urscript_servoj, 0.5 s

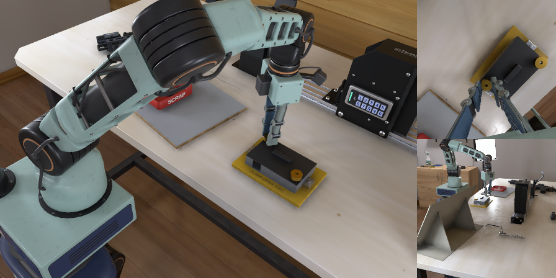R joints 80 42 74 105 -43 68 -136, 440 -213 73, 0 1 -100, -59 -81 -1, 24. Torso joints 382. Base. Camera -205 -543 697, 57 46 -68, 65 -76 4
servoj([1.4026, 0.7329, 1.2944, 1.8283, -0.7543, 1.1919, -2.3774])
rq_move(211)
set_torso([0.382])
set_base([0.000, 0.000, 0.0000])

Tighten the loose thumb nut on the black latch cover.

servoj([1.3021, 0.5892, 1.0875, 1.8207, -0.5704, 1.1000, -1.5810])
rq_move(255)
